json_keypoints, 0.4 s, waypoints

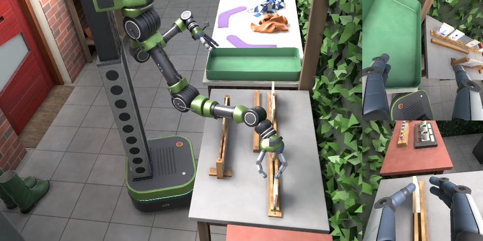R 486 -765 151, -24 -76 -60, -96 29 1, 27, tips 0 -23 145, 12 22 146, -12 22 146. L 429 142 192, 60 -51 -62, -33 -86 38, 126, tips 0 75 145, 12 -74 147, -12 -74 147. Base. Camera 168 -1556 1220, 1 74 -67, 99 -11 -11
{"right": {"points": [514.6, -673.6, 223.6, 508.8, -772.0, 151.2, 463.3, -758.2, 151.7], "thumb": [0.0, -22.8, 145.3], "index": [11.5, 21.9, 146.3], "middle": [-11.5, 21.7, 146.5]}, "left": {"points": [356.5, 202.2, 266.4, 404.4, 78.6, 220.0, 453.0, 204.6, 164.4], "thumb": [0.0, 75.2, 145.4], "index": [11.5, -74.1, 146.5], "middle": [-11.5, -74.1, 146.5]}, "base": [0.0, 0.0, 0.000]}

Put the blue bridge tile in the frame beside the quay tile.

{"right": {"points": [535.0, -686.5, 207.0, 530.0, -785.4, 135.1, 484.7, -771.9, 135.3], "thumb": [0.0, -22.5, 145.6], "index": [11.5, 21.2, 146.2], "middle": [-11.5, 21.8, 146.4]}, "left": {"points": [356.6, 202.4, 266.3, 404.5, 78.8, 219.9, 453.1, 204.8, 164.3]}, "base": [0.0, 0.1, 0.000]}
